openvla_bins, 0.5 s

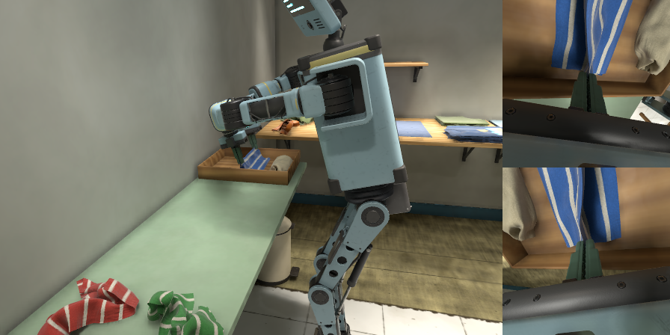R 18 -101 1755, 29 94 19, -91 21 36, 2. L -46 -29 1542, 31 91 26, 91 -21 -36, 2. Base. Camera 548, -3 -95 -32

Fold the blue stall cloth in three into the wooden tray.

111 152 141 125 130 127 3 111 152 141 132 127 125 0 128 128 128
